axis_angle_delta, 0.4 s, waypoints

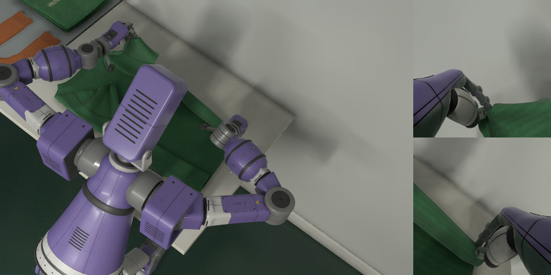R 534 -155 866, 15 0 -99, 99 -1 15, 0, tips 17 44 122, 22 58 126, 4 58 125, -12 52 122. L 596 353 977, 70 -4 -71, -71 4 -70, 0, tips 15 -49 121, 27 -51 125, 3 -54 125, -12 -49 122. Base. Camera -432 -456 2507, 47 19 -86, 55 -83 11

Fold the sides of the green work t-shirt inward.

right position: -0.1 -0.1 -0.1; rotation: -0.92 -0.39 0.00 0.2; thumb: 0.2 2.3 -1.2; index: -0.2 -1.8 -0.7; middle: 0.1 -0.9 -0.4; ring: 0.0 0.1 0.0
left position: -0.7 0.0 0.3; rotation: -0.14 -0.99 0.09 1.0; thumb: 0.4 -1.9 -1.0; index: -0.7 1.4 -0.6; middle: 0.1 0.8 -0.4
base: 0.0 0.0 0.0
